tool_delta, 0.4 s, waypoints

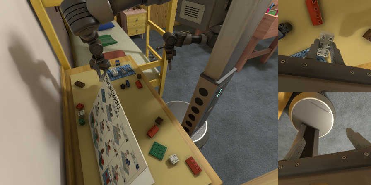R 234 644 930, 18 98 0, 14 -3 99, 110. L -237 580 702, 0 100 0, -98 0 21, 30. Base. Camera 665, -1 72 69, 100 1 0

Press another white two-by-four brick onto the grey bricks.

L389440485501500445470 B500500500
